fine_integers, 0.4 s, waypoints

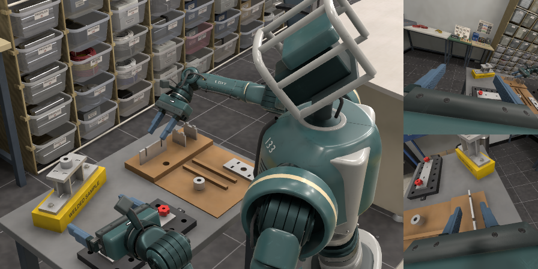R 565 -380 98, 31 74 -60, 92 -38 0, 42. L 395 317 363, 87 -46 -18, -46 -89 3, 110. Base. Camera -78 1122 1124, 27 -80 -54, -95 -31 0
56494,-38030,9822,-20250,-13523,-10160,4247,39514,31748,36267,21359,-4971,17609,11000,0,0,0

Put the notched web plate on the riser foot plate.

57259,-35857,6193,-19934,-12600,-9563,2247,39514,31754,36264,21359,-4969,17609,11000,-12,-17,1
